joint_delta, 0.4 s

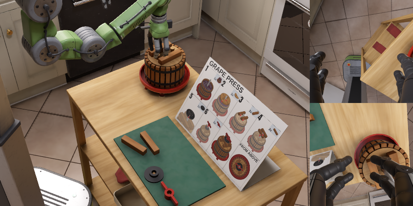R joints 33 -6 62 58 118 151 44, 452 -436 246, 1 0 -100, 76 65 1, 32, tips 18 -24 147, 18 24 147, -18 24 147, -18 -24 147. L joints -25 57 -7 60 124 143 -121, 619 -55 283, 0 0 -100, 0 -100 0, 126, tips 18 74 147, 18 -74 147, -18 -74 147, -18 74 147. Torso joints 830. Base. Camera -827 -943 1328, 66 27 -71, 38 -92 1

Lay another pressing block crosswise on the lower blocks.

R620331462687528464622501t500500500i500500500m500500500r500499500 L500501499498502497502500 B500500500
